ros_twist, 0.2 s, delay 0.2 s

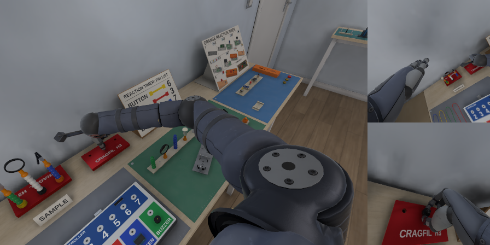R 676 -220 32, 0 0 -100, 92 -39 0, 8, tips 16 31 124, 17 63 125, 6 45 63, -10 43 56, -22 42 51. L 468 58 483, 0 0 -100, -100 0 0, 29, tips 56 -104 74, 27 -143 97, 5 -153 102, -18 -145 97, -40 -123 85. Base. Head -50 42. Camera 104 -63 602, 48 -56 -67, -76 -65 0

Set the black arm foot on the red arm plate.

right_twist: {linear: {x: -0.054, y: 0.013, z: 0.000}, angular: {x: 0.00, y: 0.00, z: 0.00}}
right_gripper: {position: 0.000}
right_thumb: {thumb_x: 0.000, thumb_y: 0.000, thumb_z: 0.000}
right_index: {index_x: 0.000, index_y: 0.000, index_z: 0.000}
right_middle: {middle_x: 0.000, middle_y: 0.000, middle_z: 0.000}
right_ring: {ring_x: 0.000, ring_y: 0.000, ring_z: 0.000}
right_little: {little_x: 0.000, little_y: 0.000, little_z: 0.000}
left_twist: {linear: {x: 0.000, y: 0.000, z: 0.000}, angular: {x: 0.00, y: 0.00, z: 0.00}}
left_gripper: {position: 0.029}
left_thumb: {thumb_x: 0.000, thumb_y: 0.000, thumb_z: 0.000}
left_index: {index_x: 0.000, index_y: 0.000, index_z: 0.000}
left_middle: {middle_x: 0.000, middle_y: 0.000, middle_z: 0.000}
left_ring: {ring_x: 0.000, ring_y: 0.000, ring_z: 0.000}
left_little: {little_x: 0.000, little_y: 0.000, little_z: 0.000}
cmd_vel: {linear: {x: 0.000, y: 0.000}, angular: {z: 0.00}}
head: {pan: 0.00, tilt: 0.00}
